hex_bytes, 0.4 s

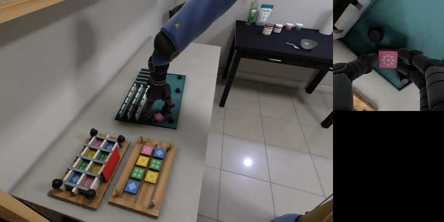R -19 592 578, 0 100 0, 84 0 55, 36, tips 0 -30 177, 15 27 178, -15 28 178. Base. Camera 623, 2 70 71, 100 -3 0

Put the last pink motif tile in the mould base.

800800800800800800E018008747DD8007C97E88007E67F0800800800
